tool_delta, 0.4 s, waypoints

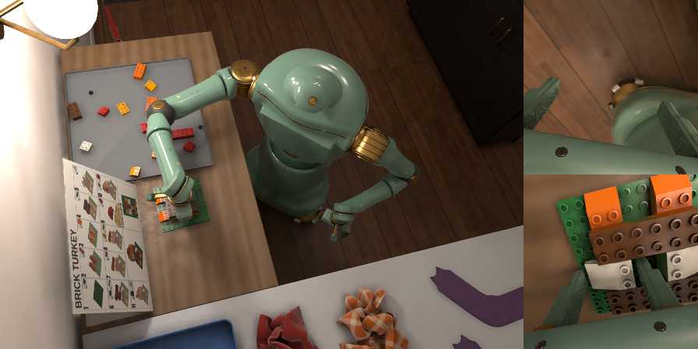R -122 1281 449, 0 100 0, -29 0 96, 57. L 462 1628 516, 0 100 -1, -87 0 50, 110. Base. Camera 2122, 10 90 42, 99 -11 0

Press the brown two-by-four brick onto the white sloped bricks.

R520542459501497533509 L500500500 B500500500
